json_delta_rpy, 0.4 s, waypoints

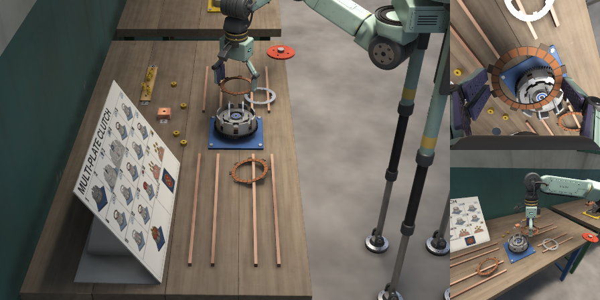R 695 120 126, 0 0 -100, -87 50 0, 103. Base. Camera 689 1672 1052, 2 -80 -60, -100 -2 -1

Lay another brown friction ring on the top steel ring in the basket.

{"arm": {"position": {"x": 3.6, "y": 73.8, "z": -5.4}, "rotation": {"roll": 0.2, "pitch": -0.2, "yaw": 7.4}, "grip": 0.81}, "base": {"forward": 0.2, "left": 0.0, "turn_left": 0.0}}
